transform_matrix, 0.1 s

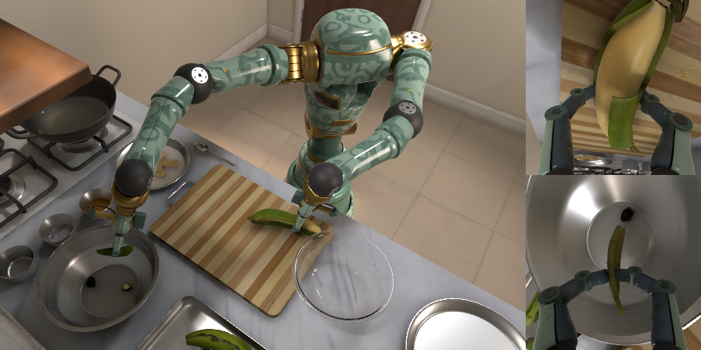R 450 -597 88, 38 -39 -84, -92 -8 -38, 0, tips 0 -8 84, 0 2 86. L 399 -205 37, -12 -21 -97, 89 -46 0, 30, tips 0 23 96, 0 -18 97. Camera 901 -386 812, -64 12 -76, 17 99 2
right matrix: -0.080 -0.922 0.379 0.450 -0.918 -0.080 -0.390 -0.597 0.389 -0.379 -0.840 0.088; gripper: 0.000; thumb: 0.000 -0.008 0.084; index: 0.000 0.002 0.086
left matrix: 0.450 0.885 -0.118 0.399 0.859 -0.465 -0.214 -0.205 -0.244 -0.005 -0.970 0.037; gripper: 0.030; thumb: 0.000 0.023 0.096; index: 0.000 -0.018 0.097

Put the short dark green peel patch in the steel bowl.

right matrix: -0.081 -0.921 0.381 0.455 -0.917 -0.080 -0.390 -0.604 0.390 -0.381 -0.839 0.068; thumb: 0.000 -0.004 0.082; index: 0.000 -0.008 0.077
left matrix: 0.476 0.870 -0.124 0.399 0.845 -0.492 -0.207 -0.206 -0.242 -0.006 -0.970 0.037; gripper: 0.015; thumb: 0.000 -0.004 0.084; index: 0.000 0.022 0.066
